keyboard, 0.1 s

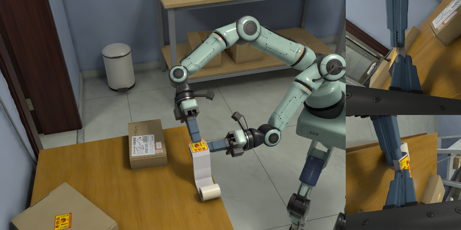R 34 743 864, 22 61 -76, 17 -79 -59, 0. L 68 773 850, -96 -3 -26, -15 88 45, 0. Camera 875, -3 60 80, 100 6 0

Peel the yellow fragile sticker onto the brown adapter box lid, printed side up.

R> r1 w1 x1 L> x1
